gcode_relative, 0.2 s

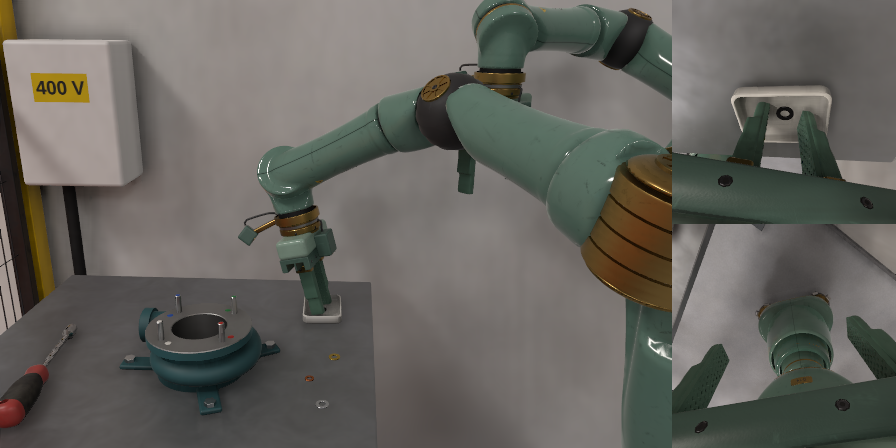R 412 -10 226, 0 0 -100, 0 -100 0, 110. L 591 164 19, -23 -13 -97, 52 -86 -1, 28. Camera -55 730 428, 70 -65 -31, -68 -74 1

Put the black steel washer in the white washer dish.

T2 G91 G1 X0.6 Y0.1 Z11.3
